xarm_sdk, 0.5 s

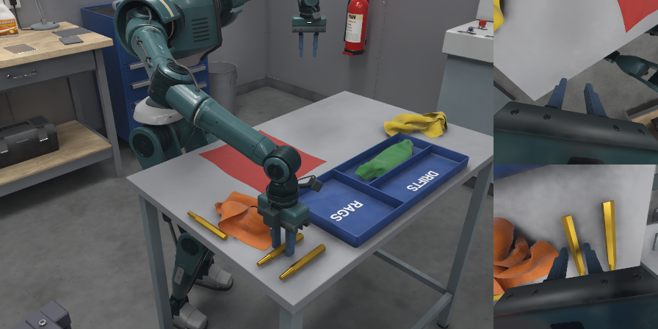R 539 -501 13, 3 0 -100, 91 -42 3, 30. L 372 251 233, 1 0 -100, -96 -30 -1, 34. Base. Camera 774 -1250 665, -34 80 -49, 92 38 -2
right.set_servo_cartesian([539.4, -501.0, 12.8, 178.4, -0.7, 65.2])
right.set_gripper_position(235)
left.set_servo_cartesian([372.0, 251.5, 232.7, -179.4, -0.3, -72.8])
left.set_gripper_position(263)
base.move(0.0, 0.0, 0.0)

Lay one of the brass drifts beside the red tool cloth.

right.set_gripper_position(3)
left.set_servo_cartesian([372.1, 251.3, 232.7, -179.4, -0.3, -72.8])
base.move(0.0, 0.1, 0.0)
